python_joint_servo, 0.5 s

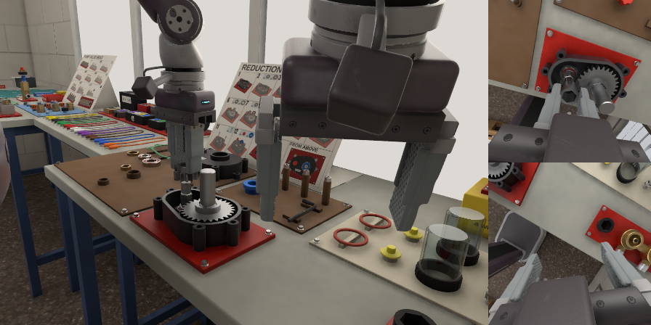R joints 55 12 24 107 26 42 -117, 308 -431 1057, 23 19 -95, 65 -76 0, 94. L joints -40 33 21 86 0 39 48, 395 -94 990, 0 0 -100, 14 -99 0, 28. Torso joints 779. Base. Camera 82 -561 1168, 66 69 -30, 73 -69 3
right.servo_j([0.965, 0.202, 0.425, 1.864, 0.462, 0.734, -2.035])
right.gripper.move(0.094)
left.servo_j([-0.700, 0.581, 0.360, 1.507, 0.001, 0.687, 0.836])
left.gripper.move(0.028)
torso.move(0.779)
base.move(0.000, 0.000, 0.000)

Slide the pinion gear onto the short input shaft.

left.servo_j([-0.699, 0.603, 0.371, 1.500, 0.000, 0.664, 0.848])
left.gripper.move(0.000)
